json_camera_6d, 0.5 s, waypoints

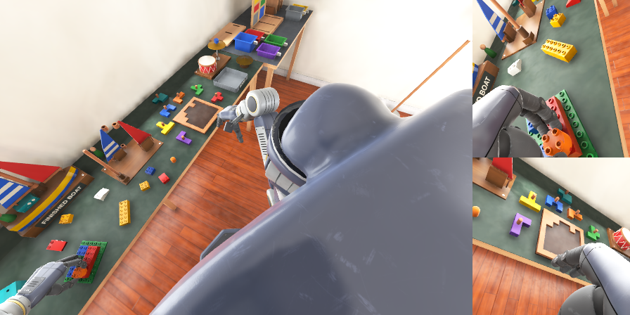R -25 -100 661, 0 50 86, -73 -59 34, 96, tips 15 -12 123, 21 106 124, 4 106 125, -13 107 122, -28 104 102. L -528 385 564, 0 47 88, -4 88 -47, 23, tips 15 -29 124, 24 -66 125, 6 -67 124, -10 -43 56, -22 -41 51. Base. Camera 726, 0 -50 -87
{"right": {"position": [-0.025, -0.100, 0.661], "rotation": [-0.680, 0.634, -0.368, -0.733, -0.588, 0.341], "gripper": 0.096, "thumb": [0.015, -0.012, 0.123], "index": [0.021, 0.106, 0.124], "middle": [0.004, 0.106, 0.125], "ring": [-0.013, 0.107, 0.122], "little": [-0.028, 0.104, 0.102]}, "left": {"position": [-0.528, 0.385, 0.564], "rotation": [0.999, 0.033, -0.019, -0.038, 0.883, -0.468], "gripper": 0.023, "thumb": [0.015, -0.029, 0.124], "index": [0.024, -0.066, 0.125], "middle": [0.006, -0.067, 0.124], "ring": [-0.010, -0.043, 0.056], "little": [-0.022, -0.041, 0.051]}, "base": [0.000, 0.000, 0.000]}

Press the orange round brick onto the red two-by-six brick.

{"right": {"position": [-0.025, -0.100, 0.662], "rotation": [-0.680, 0.634, -0.368, -0.733, -0.588, 0.342], "gripper": 0.096, "thumb": [0.015, -0.012, 0.123], "index": [0.021, 0.106, 0.124], "middle": [0.004, 0.106, 0.125], "ring": [-0.013, 0.107, 0.122], "little": [-0.028, 0.104, 0.102]}, "left": {"position": [-0.527, 0.391, 0.573], "rotation": [0.999, 0.033, -0.016, -0.037, 0.879, -0.475], "gripper": 0.008, "thumb": [0.020, -0.068, 0.105], "index": [0.021, -0.045, 0.117], "middle": [0.005, -0.048, 0.117], "ring": [-0.010, -0.043, 0.056], "little": [-0.021, -0.041, 0.052]}, "base": [0.000, 0.000, 0.000]}
